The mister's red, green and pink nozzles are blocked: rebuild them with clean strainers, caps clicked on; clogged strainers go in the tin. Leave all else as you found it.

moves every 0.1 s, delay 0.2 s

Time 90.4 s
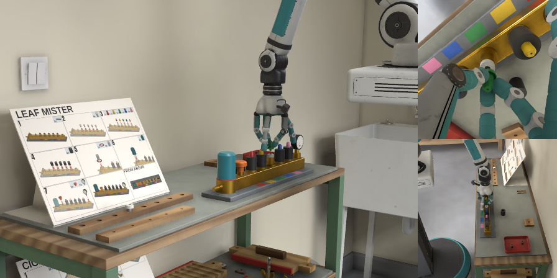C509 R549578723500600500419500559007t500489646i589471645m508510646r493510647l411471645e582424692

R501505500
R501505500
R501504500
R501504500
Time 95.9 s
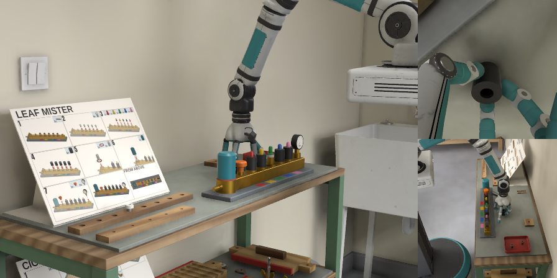C509 R526599739500600500419500559024t500481645i605466635m513516646r487517646l395466636e567451704

R513459491i494502504m483480484l506502504
R519453486i494502504l506502504
R524452483i493502504l507502504
R527458480i493502504r517477482l507502504
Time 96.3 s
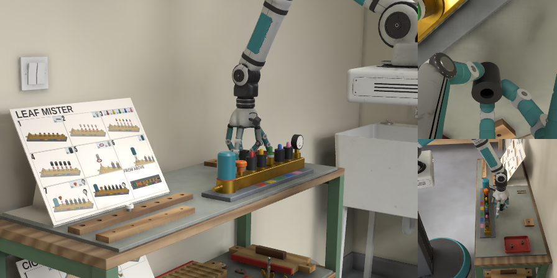C509 R532581734500600500419499559024t500481645i598468640m512516646r487517646l402468641e574436698

R530467478i493502504
R530481479i495502503l504501502
R527498481
R519512486
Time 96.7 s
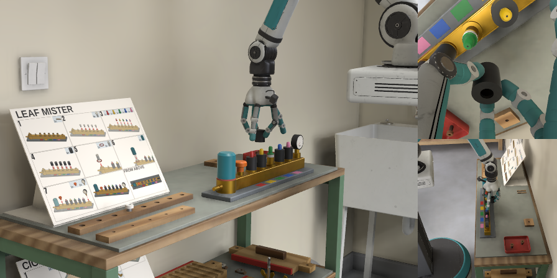C509 R544570726499600501419499559024t500481645i591470644m512516646r487517646l408470644e585421690

R509518494t500526482l502501501
R503514499
R501506500
hold
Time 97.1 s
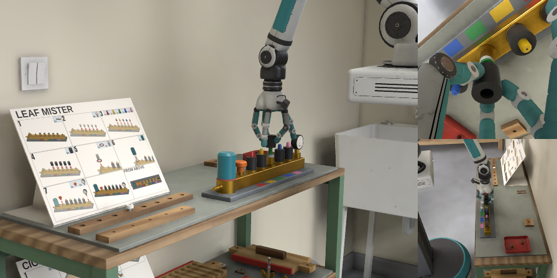C509 R548576723500600500419500559024t500481645i590471645m512516646r487517646l410471645e583423691

hold
hold
R501500500
R501502500
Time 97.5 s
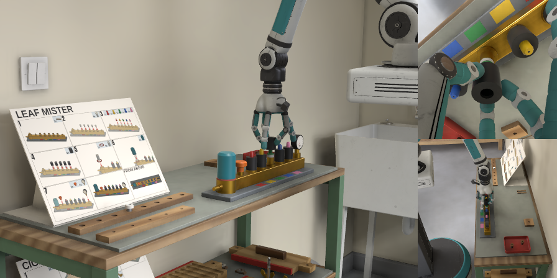C509 R548576723500600500419500559024t500481645i590471645m512516646r487517646l411471645e583423691

R501504500
R501504500
R501504500
R501505499
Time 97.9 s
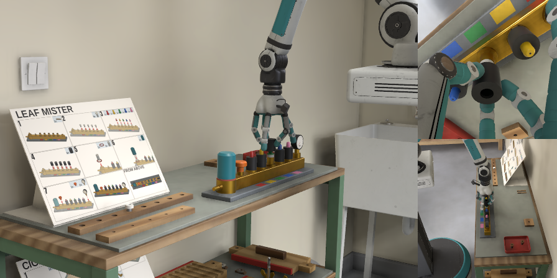C509 R548578723500600500419500559024t500481645i590471645m512516646r487517646l411471645e582424692

R501505499
R501505500
R501505500m482481484r518477481
R501505500
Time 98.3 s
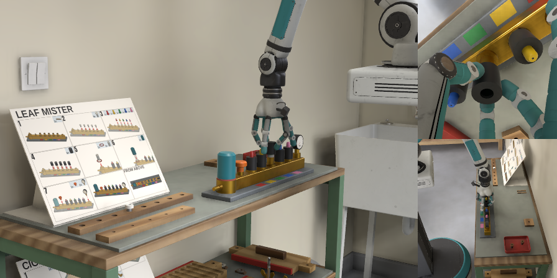C509 R548580723500600500419500559024t500481645i590471645m512516646r487517646l411471645e581426693

R501506500
R501505500
R501504500
R501504500
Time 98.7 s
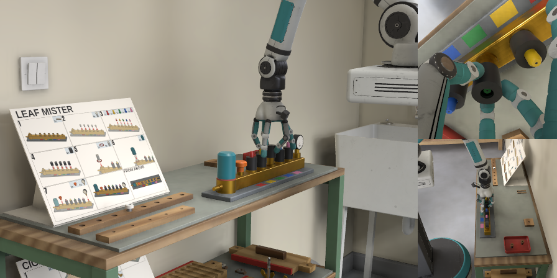C509 R548583722500600500419500559024t500481645i590471645m512517646r487517646l411471645e580428694

R501505500
R501505500
R501505500
R501505500
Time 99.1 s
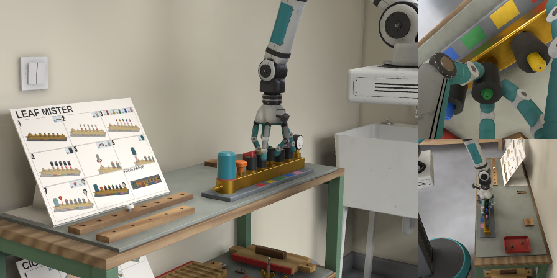C509 R548585723500600500419500559024t500481645i590471645m512517646r487517646l411471645e579429696

R501505499
R501505499
R501505500
R501505500
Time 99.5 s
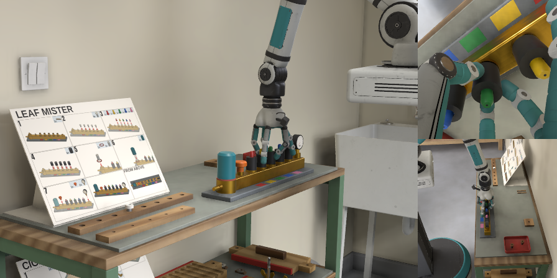C509 R548588723500600500419500559024t500481645i590471645m512517645r487517646l411471645e578431696

R501504500
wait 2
R501500500
R501496500
R501496500
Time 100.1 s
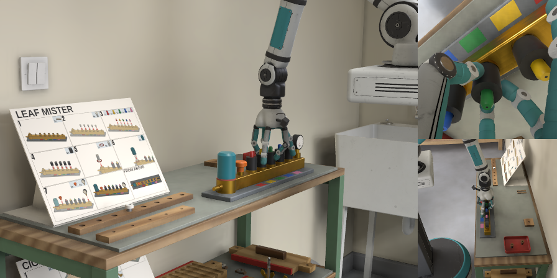C509 R548588722500600500419500559024t500480645i590471645m512516645r487517646l411471645e577431696

hold
hold
R501497500t500514492m490490493r510488492
R501498500t500499500m500499500r500499500
Rm500501500r500501500
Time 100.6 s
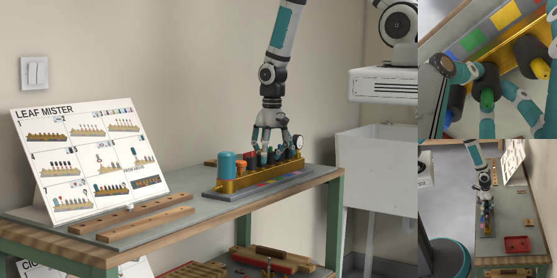C509 R548587722500600500419500559025t500480645i590471645m512517646r487517646l411471645e578431696

hold
Rt500501499m500501499r500500499
Rt500500499r500500499
Rt500496499i502499499m502504499r497504499l498500499
R501496500t500493500i512496493m504506500r496505500l488496493
R501486500t500493501i513496492m503505501l487496492
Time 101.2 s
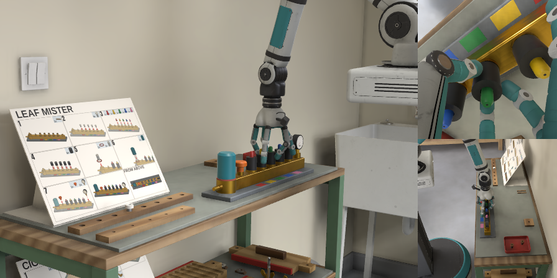C509 R548587723500600500419500559033t500476645i591471645m514520645r485521646l410471645e578430696

R502476500t500497501i513496492r499502501l487496492
R504469503t500499501i512496491l488496491
R508469509i510497492l490496492
R518476521i505498495l493497494
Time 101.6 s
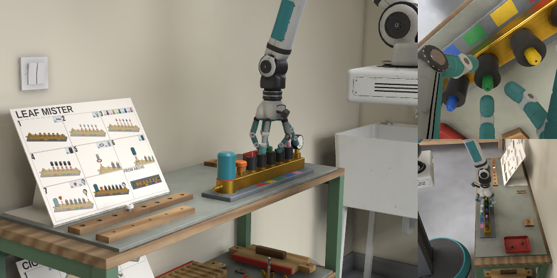C509 R549578723500600500419500559042t500471646i606466635m517524646r483524646l395466636e583424692

R526486532
R531497538i504499496
R531505537i502499498l499500499
R524507529
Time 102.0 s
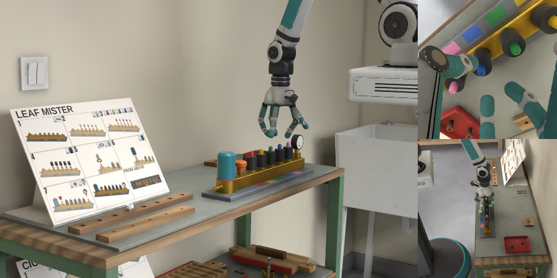C509 R559572736500600500419500559042t500470646i608465633m517524646r483524647l388463630e592421696

R516505518
R508502508i504499496
hold
hold
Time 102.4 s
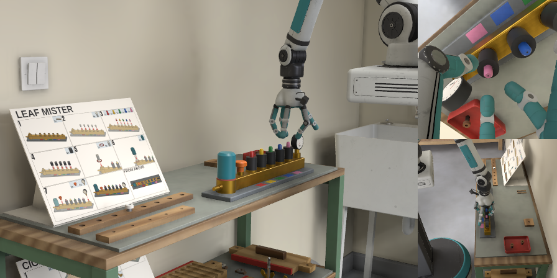C509 R566574745500600500419500559042t500470646i609465633m517524646r483524647l387463629e595424702

Ri502499498
hold
hold
R499514501i504499496
R497527501
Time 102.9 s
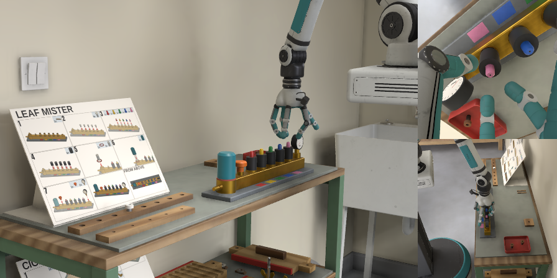C509 R566574745500600500419500559042t500470646i608465633m517524646r483524647l387463629e594423702

R497530501
R499524500i502499498
R501513499
R501503499
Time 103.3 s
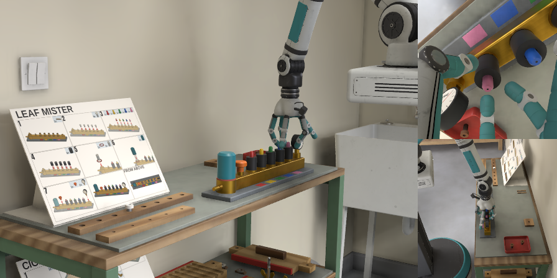C509 R565585745500600500419500559042t500471646i608465633m517524646r483524647l387463629e590432708

R501500499i504499496
hold
Ri503499498
R501499500i505499496
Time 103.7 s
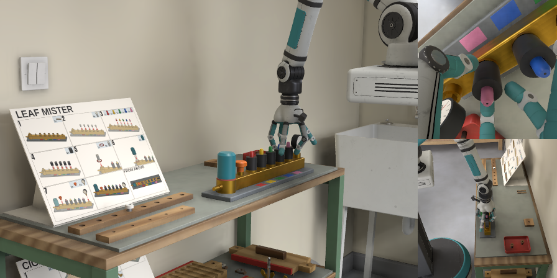C509 R565587745500600500419500559042t500470646i608465633m517524646r483524647l387463629e589433709

Rt500501500i504499496m500499500r501499500
Rt500505500m497496500r503496500
Rt500508500m495493500r505493500
Rt500510500m494491500r506491500
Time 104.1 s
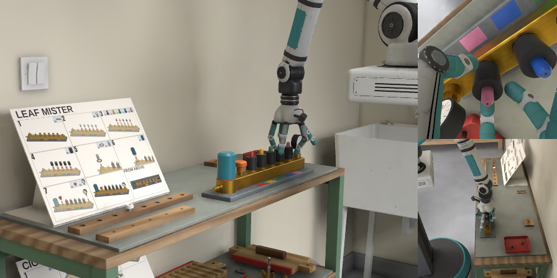C509 R565587745500600500419500559037t500473646i612464630m516522647r484522647l387463629e589433709

Rt500503499m498498499r502497499
Rt500512493i497501503m493491494r507490494l504501503
Rt500524485i494502505m487483487r513482487l506502505
Rt500529480i494502505m484478483r517477482l506502505
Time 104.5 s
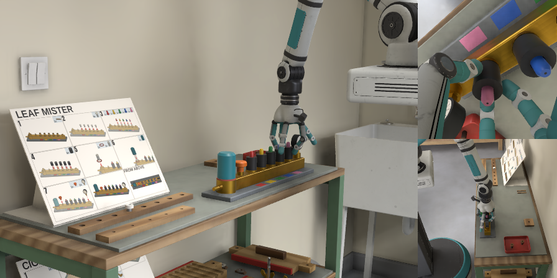C509 R565587745500600500419500559027t500478646i612464630m513518646r487518647l388464630e589433709

R501498499i494502505l506502505
R501494499i494502505l506502505
R500487500i494502504l506502504
R500477499i494502504m484478483r517478482l506502504
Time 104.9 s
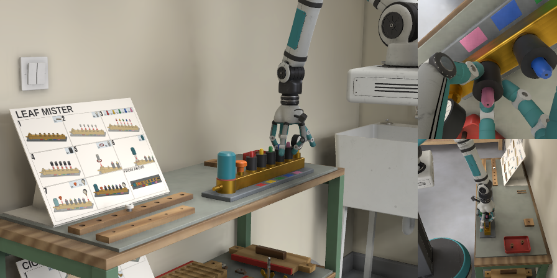C509 R565587745500600500419500559025t500480645i605466636m513517646r487517646l396466636e590432708

R500470499i493502504l506502504
R499467501i493502504l507502504
R495469503i493502504l507502504
R484475509i494502503m483478483l507502504
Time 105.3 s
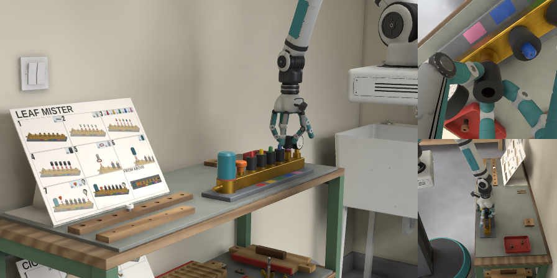C509 R564573746500600500419500559025t500480645i596469642m513517646r488517646l404469642e594424702

R473484515t500527482i495502503l506502503
R470499519
R472513520t500522486i496501502m486481487r515482486l503501501
R476528519t500519489m488484489r513485489
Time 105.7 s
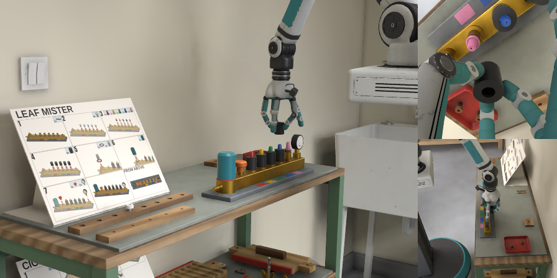C509 R553569753500600500419500559025t500480645i590471645m512518646r487516646l411471645e591425701

R481538517i499500500
R486544514t500520488m487483488r514484488
R489545512t500523485m486481486r516482486l499500500
R493542508t500526483m484479484r517480484
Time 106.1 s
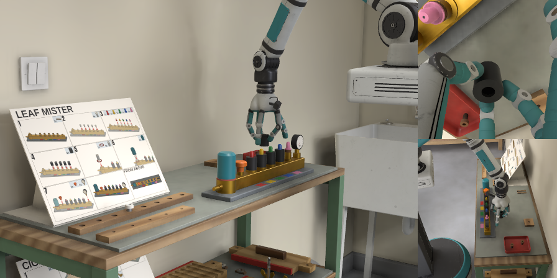C509 R544587760501600499419501559025t500480645i588471645m512517646r487516646l412471645e582440711

R496535504t500527481m483478483r518479483
R499523500
R501513499
Rt500525484m484479484r517481484
